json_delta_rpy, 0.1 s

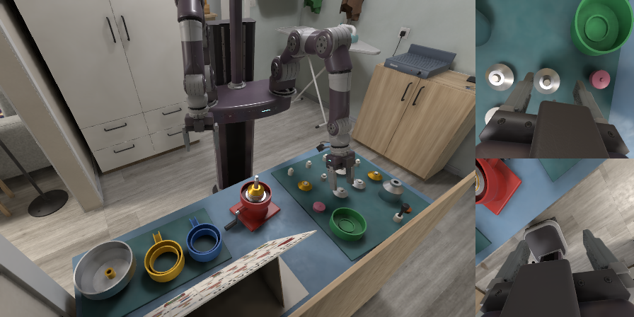R 310 -244 211, 14 -3 -99, -21 -98 0, 94. L 527 238 78, 41 4 -91, 11 -99 0, 70. Base. Camera 1025 -316 740, -74 21 -64, 29 96 -1

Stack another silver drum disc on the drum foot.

{"left": {"position": {"x": 0.7, "y": 2.4, "z": -12.4}, "rotation": {"roll": 0.0, "pitch": 0.0, "yaw": 0.2}}}
